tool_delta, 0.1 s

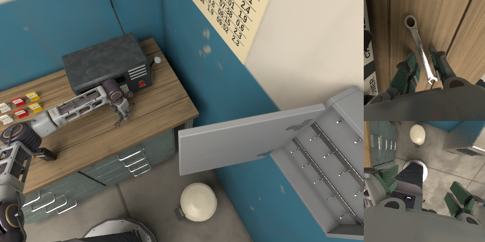R -20 490 -146, 0 100 0, 45 0 -89, 112. L -312 1068 550, 0 100 -1, 85 0 -53, 34. Camera 1089, 0 90 43, 100 0 0

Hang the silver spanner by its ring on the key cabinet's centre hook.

R500500500500500500500 L517501502500501500500
